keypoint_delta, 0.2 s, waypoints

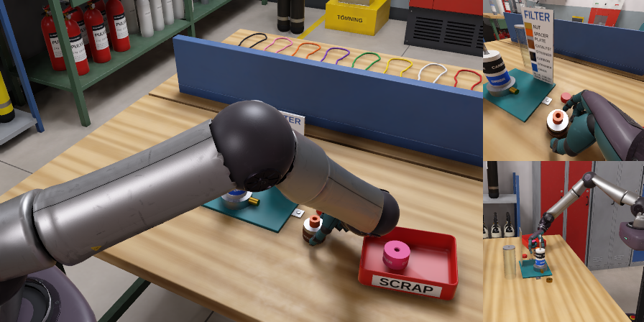R 125 736 775, -46 86 19, 39 0 92, 39, tips 15 10 124, 15 83 126, 6 44 74, -10 40 66, -21 39 59. Base. Camera 762, -3 59 81, 100 5 0

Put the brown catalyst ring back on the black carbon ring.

R496507501502500505499500497t500500500i500501500m500500500r500500500l500500500 B500500500
